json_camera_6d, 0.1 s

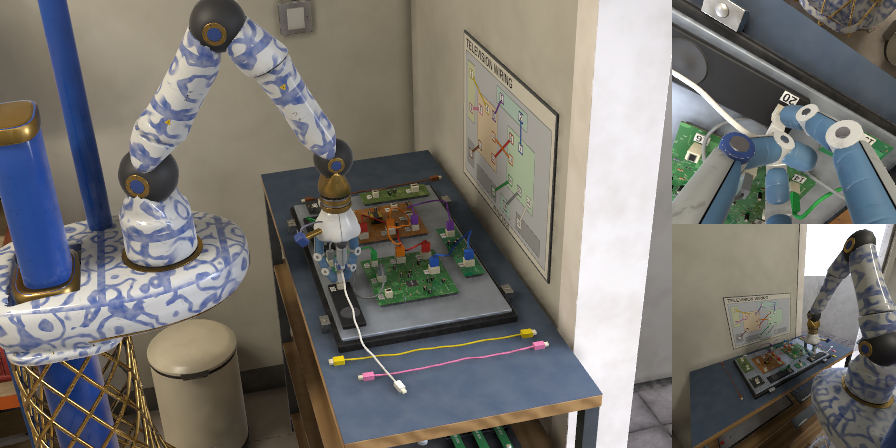R 7 99 1848, 5 88 48, -20 -46 87, 11, tips 0 18 122, 11 -1 148, -11 -2 147. Base. Camera 1053, -6 -87 -49
{"arm": {"position": [0.007, 0.099, 1.848], "rotation": [-0.978, 0.138, -0.155, -0.202, -0.458, 0.866], "gripper": 0.011, "thumb": [0.000, 0.018, 0.122], "index": [0.011, -0.001, 0.148], "middle": [-0.011, -0.002, 0.147]}, "base": [0.000, 0.000, 0.000]}

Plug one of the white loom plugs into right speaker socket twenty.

{"arm": {"position": [0.008, 0.101, 1.850], "rotation": [-0.977, 0.145, -0.157, -0.205, -0.441, 0.874], "gripper": 0.000, "thumb": [0.000, 0.017, 0.123], "index": [-0.002, -0.001, 0.143], "middle": [0.002, 0.000, 0.142]}, "base": [0.000, 0.000, 0.000]}
